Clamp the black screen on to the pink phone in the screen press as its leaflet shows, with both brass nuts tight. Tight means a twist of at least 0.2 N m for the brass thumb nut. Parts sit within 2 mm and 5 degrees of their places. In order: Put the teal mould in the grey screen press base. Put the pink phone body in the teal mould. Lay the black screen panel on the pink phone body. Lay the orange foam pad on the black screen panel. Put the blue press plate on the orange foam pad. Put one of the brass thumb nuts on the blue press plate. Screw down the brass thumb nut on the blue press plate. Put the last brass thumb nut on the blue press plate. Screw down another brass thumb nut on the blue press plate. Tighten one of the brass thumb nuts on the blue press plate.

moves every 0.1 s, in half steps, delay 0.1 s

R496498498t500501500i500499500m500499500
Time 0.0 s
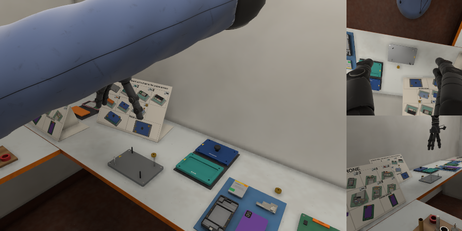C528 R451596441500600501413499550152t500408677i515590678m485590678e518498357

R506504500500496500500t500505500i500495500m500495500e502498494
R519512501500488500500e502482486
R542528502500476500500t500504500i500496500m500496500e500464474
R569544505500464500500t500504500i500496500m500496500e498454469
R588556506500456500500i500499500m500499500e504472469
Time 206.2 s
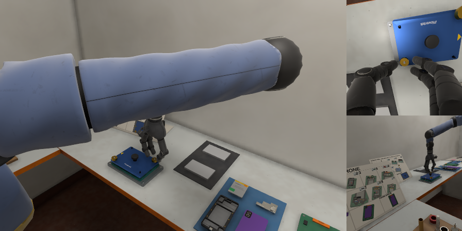C528 R482655451500600501431500572035t500471676i515529678m485527678e551531378

R447484502498416499500e480486537
R439494501500404500500e477488540
R435494501500400500500e476488542
R435496499500398500500e473488545
R435494499500398500500e474490543
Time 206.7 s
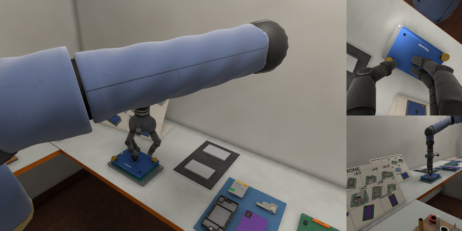C528 R469651452500600501400500505036t500470677i515529678m485528678e545526388

R435496501500398500500e468490547
R435496501497398501500e471490544
R437496500497400501500e467488545
R437496500500400500500e467488543
R435498499500400500500e467490543
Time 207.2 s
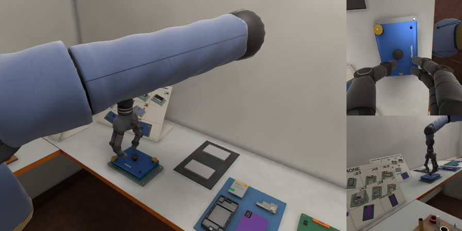C528 R452650452500600500437500423036t500470677i515529678m485528678e536521401

R442502500500408500500e465494542
R452516500500426500500e473506534
R468528500499450502500e487528521
R483538499499474502500e501548509
R494534500e503544503
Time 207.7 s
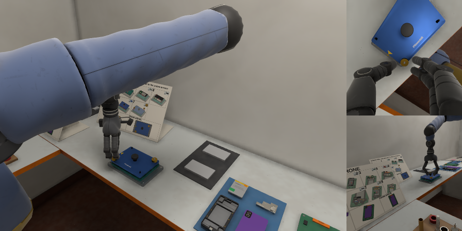C528 R439654452500600500505500400036t500470677i515529678m485528678e527522412

R496522498
R496510498
hold
hold
hold
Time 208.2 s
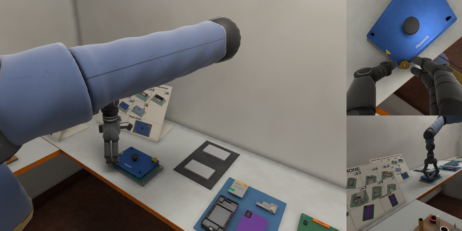C528 R439660452500600500509500400036t500470677i515529678m485528678e527528413

hold
hold
hold
hold
hold
hold
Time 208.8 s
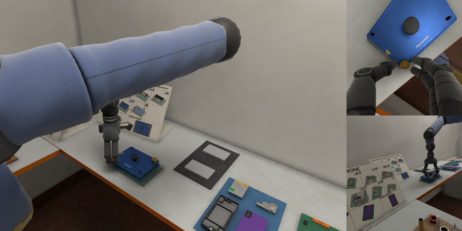C528 R439660452500600500509500400036t500470677i515529678m485528678e527528413

hold
Rt500503500i500497500m500497500
Rt500505500i500495500m500495500
R496498498t500505500i500495500m500495500
Rt500506500i500495500m500495500
Rt500505500i500495500m500495500
Rt500505500i500495500m500495500
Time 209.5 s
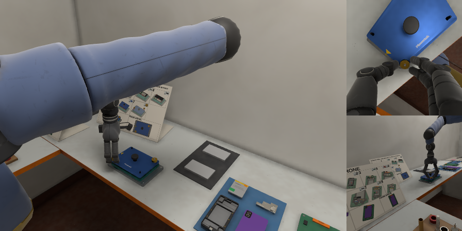C528 R438660452500600500509500400024t500476677i515523678m485522678e527528413

Rt500505500i500495500m500495500
Rt500501500i500495500m500495500
R497500497i500495500m500494500
Rt500505498i500498499m500498499
Rt500515494i500492496m500492496
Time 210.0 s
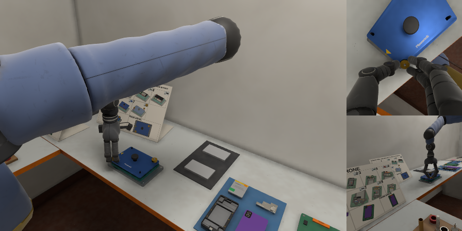C528 R438659452500600500509500400017t500478677i515518679m485516679e527528413

Rt500524489i500485493m500486493
Rt500527487i500482492m500483492
Rt500526488
R497498497500502500500t500525489i500483493m500484493
R497500497500530500500
R497504497500568500500
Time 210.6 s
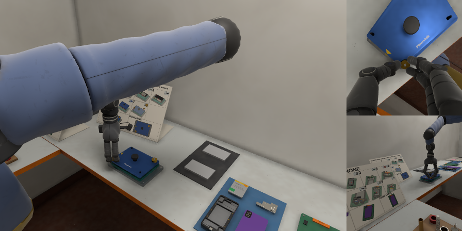C528 R438660452500600500508500400012t500481676i515516677m485515677e527528413

R497504497500590500500e507526494
R497504497500596500500
R497504497498596499500
R497504497498596499500e506520496
R496504498500596500500
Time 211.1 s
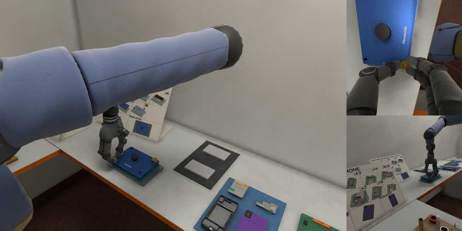C528 R439660452500600501438500421012t500481676i515516677m485515677e529533412

R496504498500598500500
R496504498500598500500e507520494
R496504498500594500500
R496500500500564500500e503504497
R496498500500528500500t500520491i500485494m500486494e500488500
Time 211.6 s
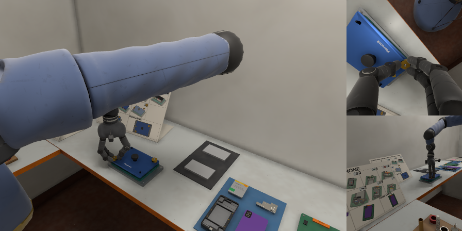C528 R439660452500600501400500496012t500481676i515516677m485515677e530536411

Rt500509497i500494498m500494498
Rt500499500i500501500m500501500
Rt500498500i500502500m500502500
Rt500498500i500503500m500503500
Rt500497500i500504500m500504500
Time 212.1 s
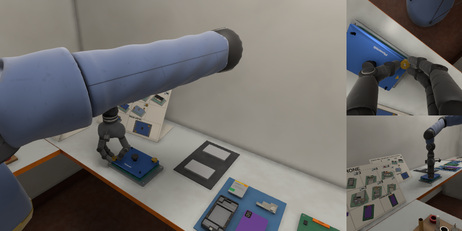C528 R439660452500600501400500508016t500479676i515518677m485517677e529534412

Rt500494500i500507500m500508500
Rt500492500m500508500
Rt500492501m500506501
Rt500494501i500502501
R498498499500498500500
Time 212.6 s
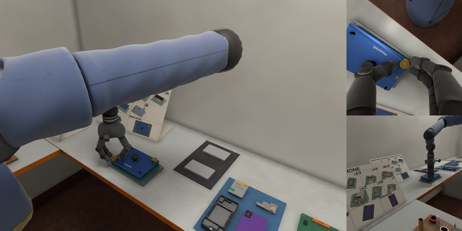C528 R439660452500600501400500508031t500471676i515525677m485525677e529534412

R498496499500468500500
R497492497500430500500e504486495
R497490497500406500500t500501500e498478499
R496490498498400499500t500503500e500478500
R496494500498402499500e497480503
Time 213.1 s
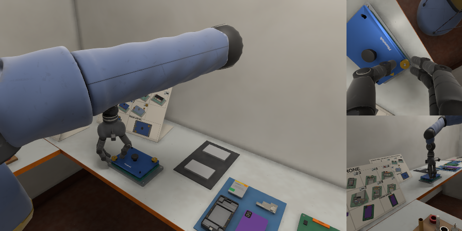C528 R439659452500600501406500466035t500468677i515526678m485526678e529531412

R497498501500402500500t500503500
R497500501500402500500
R496504498500402500500e497490501
R496504498500402500500
R496504498500412500500
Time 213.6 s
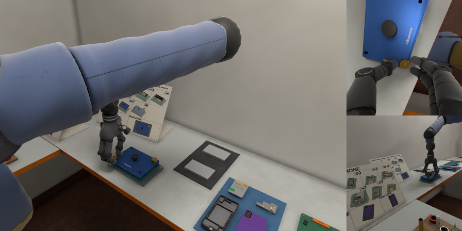C528 R439659452500600501469501405032t500472677i515526678m485526678e527527413

R496502498500448500500
hold
Ri500501500
hold
Rt500505500i500495500m500495500
hold
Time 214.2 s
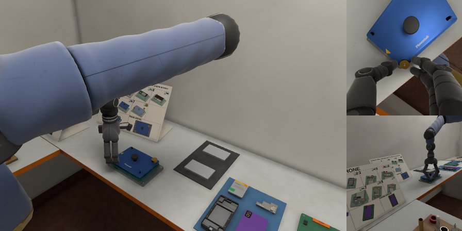C528 R438660452500600501510501400031t500472677i515526678m485526678e526526414

R498500499500512500500t500505500m500495500e503500497
R498504499500548500500t500505500i500495500m500494500
R498506499500580500500t500505500i500495500m500495500
R499506497498594499500t500505500i500495500m500494500e509526495
R501506498498596499500t500499500i500501500m500494500
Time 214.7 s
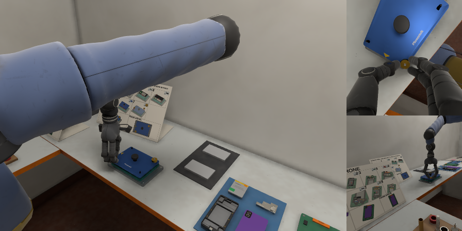C528 R438660452500600501479501402017t500479676i515519678m485519678e527527413

R499506497500598500500m500494500
R499506497500598500500t500506498i500494498m500496498e507526494
R500506496498598499500t500516494i500486495m500490495
R500504496498598499500t500524490i500480492m500483491
R500504496499598502500t500524489i500480492m500481491e508524490
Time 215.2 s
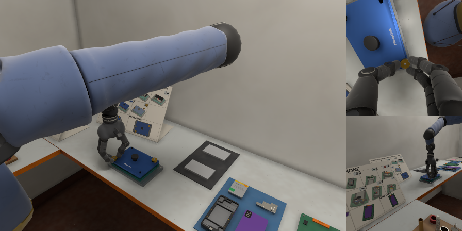C528 R438660453500600501412501453014t500480676i515518678m485516679e528532413

R500504496499586502500
R498500495500552500500
R497498497t500515494i500487495m500487495
Rt500504499i500497499m500496499
Rt500499500i500501500m500501500
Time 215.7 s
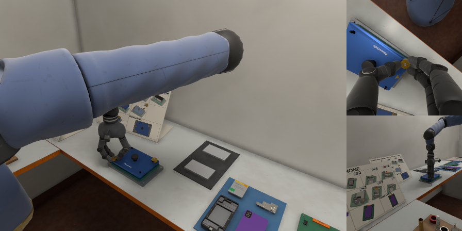C528 R439660452500600501400500507013t500481675i515518678m485516678e530535411

Rt500498500i500503500m500502500
Rt500497500i500503500m500504500
Rt500495500i500505500m500507500
Rt500492501i500506500m500509500
Rt500491501
Rt500491501m500504500
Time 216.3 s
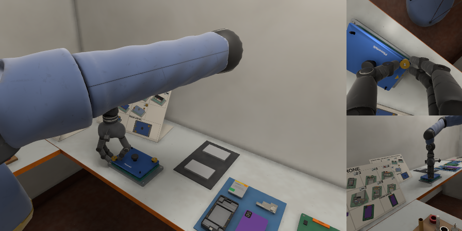C528 R439660452500600501400500508025t500476676i515524678m485523678e530535411

Rt500493501
R498498499500490500500
R497494497500454500500
R497490497500422500500e498482499
R496488498500408500500t500503500e501476498
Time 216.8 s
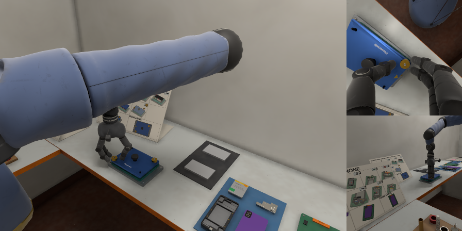C528 R439660452500600501400500494037t500467677i515526678m485526678e529534412

R496492500498404499500t500505500e497478503
R496498500498404499500e497488503
R497502501500406500500t500503500
R498504499499406502500e498492499
R496506498500418500500
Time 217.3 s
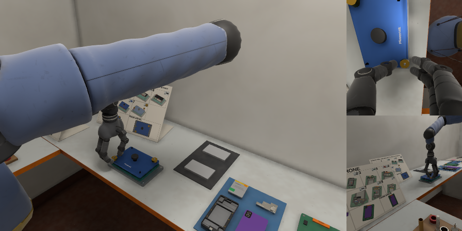C528 R439659452500600500440501420032t500471677i515526678m485526678e528529413

R496502498500452500500
R496498498500484500500
hold
hold
Rt500505500i500495500m500494500
hold
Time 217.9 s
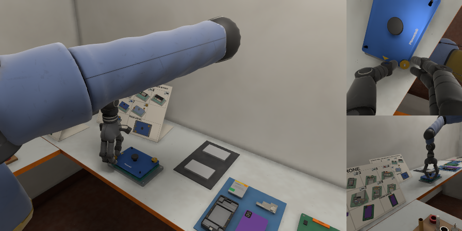C528 R438660452500600500475500403032t500472677i515526678m485526678e527528413

Rt500505500
Rt500505500i500495500m500494500
Rt500505500i500496500m500494500
Rt500505500i500496500m500494500
Rt500499500i500495500m500494500
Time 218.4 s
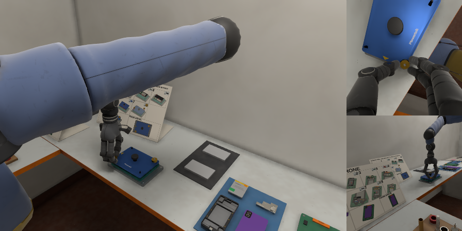C528 R438660452500600500474500403018t500478677i515520678m485518678e527528413

Rt500499499m500499499
R498500499500504500500t500503499i500499500m500497499
R497502501500518500500t500514495i500494497m500491496
R497502501500532500500t500523491i500487494m500483493
R496502500500538500500t500526488i500482492m500479491
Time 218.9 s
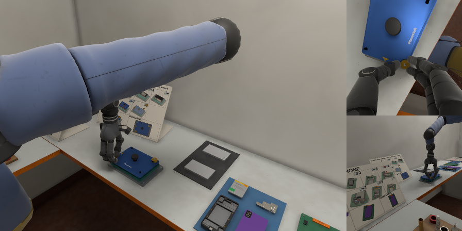C528 R438660452500600501466500406014t500480676i515517678m485516678e527528413

R496502498500538500500e503510497
R496500498500538500500t500524489m500482492
R496500498500534500500t500516494i500488496m500489496
R496500498500522500500t500504499i500497499m500498499
Rt500499500i500501500m500501500
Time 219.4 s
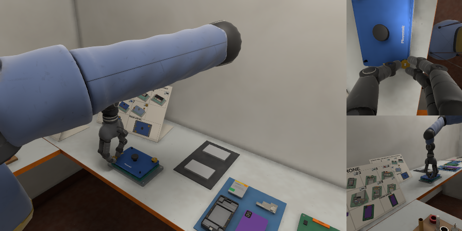C528 R439660452500600501439500421011t500481676i515517678m485513678e528530413

Rt500498500i500502500m500503500
Rt500497500i500503500m500503500
Rt500495500i500505500m500507500
Rt500489500i500510500m500514500
Rt500488500i500510500m500512500
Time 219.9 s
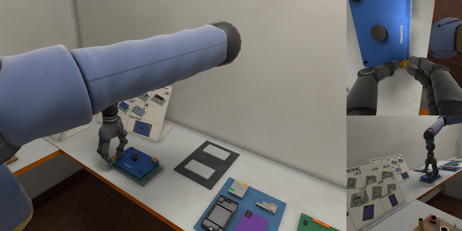C528 R438660452500600501437500422020t500477676i515522678m485519678e528530413

Rt500488501i500505500m500507500
Rt500492501
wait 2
Rt500498501
hold
Rt500499501
Rt500500501
hold
R498500499498500499500t500504500i500495500m500496500
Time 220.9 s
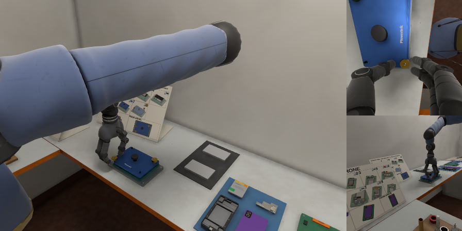C528 R438660452500600501437501422040t500466676i515529678m485528678e528530413

R499500497t500505500
R500500496t500505500m500496500
Rt500505500i500495500m500496500
R499500497500506500500t500505500i500495500m500496500
R498500499500522500500t500505500m500496500
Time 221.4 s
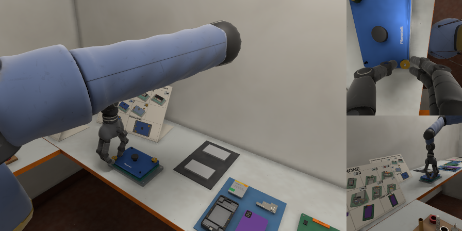C528 R439660452500600501437501422030t500471677i515523678m485524678e528530413

R496500498500534500500t500505500i500495500m500496500
R496500498500538500500t500505500i500495500m500496500e503510497
R498500499500538500500t500505500i500501500m500496500
R498500499499538502500t500505500m500496500
R498500499499532502500t500492500i500510499m500510500
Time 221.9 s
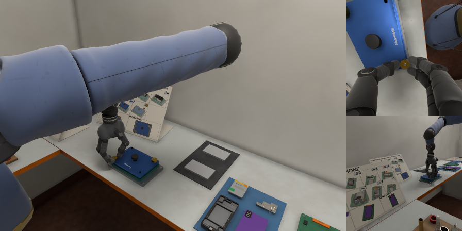C528 R439660452500600501419501442018t500478677i515519678m485518678e528531413

Rt500490499i500511499
R497500497498506499500t500488500i500508500
R496500498t500491500i500503500
hold
Ri500499500
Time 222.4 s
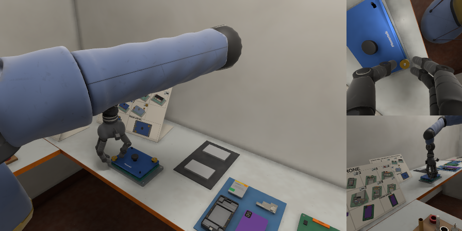C528 R438660452500600500411500454037t500469676i515529678m485528678e529533412

Rt500499500
Rt500500501
Rt500501501
Rt500501501
R498494499t500502500i500498500m500498500
R498486499t500507498i500494499m500494499e502488496
R503472499t500512497i500491498m500491498
R514458497t500501500i500502500m500502500
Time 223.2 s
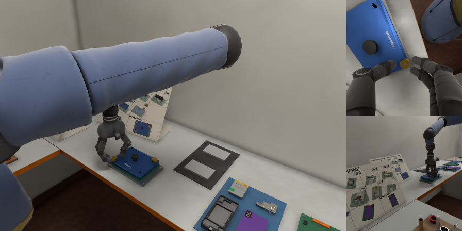C528 R439659452500600500411500454034t500469676i515527678m485526678e529531412

R538458496500498500500i500505501m500505501
R566470497500496500500t500494502
R592482497500496500500e555486423
R607490497500496500500e560490412
R612494496500496500500e555496413
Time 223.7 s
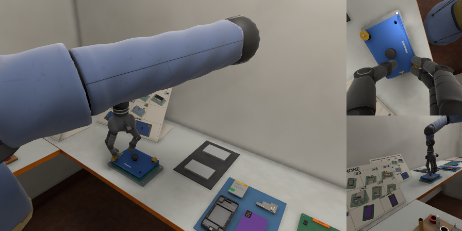C528 R452651452500600500412500453035t500471676i515528678m485528678e538525400

R611496498e550496415
R598502499501496498500
R575516496
R548528498
R522536498
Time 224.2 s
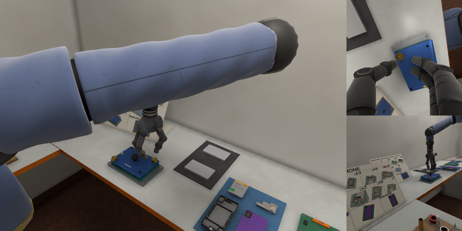C528 R479652452499600501414500449035t500470677i515528678m485528678e549525380

R507534499
R498520499
R496508498
R496500498
hold
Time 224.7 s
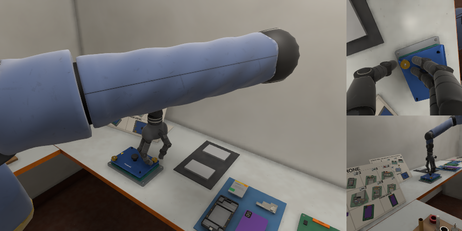C528 R483659451500600501414500450035t500470677i515528678m485528678e550530380

hold
R496500498t500503500i500497500m500497500
R496500500t500505500i500496500m500495500
Ri500496500
R497498501500502500500t500505500i500496500m500495500
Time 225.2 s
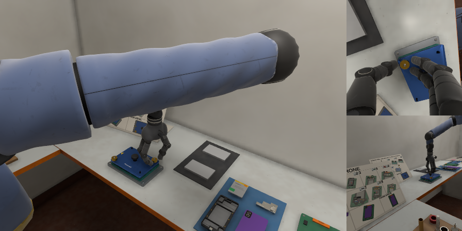C528 R483660452500600501414500450029t500473677i515526678m485525678e550530380

R498500499500514500500t500505500i500496500m500495500
R498500499500530500500t500505500i500496500m500495500
R498500499500538500500t500505500i500496500m500496500e500504500
R497500501500538500500t500499500i500496500m500496500
R497500501501538498500i500496501m500496501
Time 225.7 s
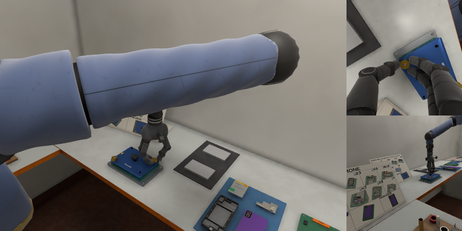C528 R483660452500600500405500469018t500479677i515520678m485519678e550530380

R496500498501536498500t500496500i500505501m500506501
R498500499500522500500t500492499i500512500m500513500
R498500499498508499500t500493500i500514500m500515500
R498500499t500496500i500513500m500514500
Ri500509500m500510500
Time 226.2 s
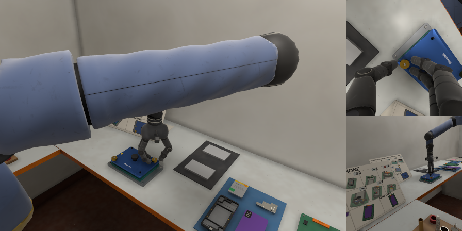C528 R483660452500600500401500489034t500471677i515528677m485527677e550532380

Ri500506501m500507501
Ri500503501
Ri500501501m500502501
Ri500500501m500500501
Ri500499501m500499501
Ri500498501m500498501
Ri500498501m500497501
R498494499i500497501m500497501
R499484497t500494500i500503500m500503501
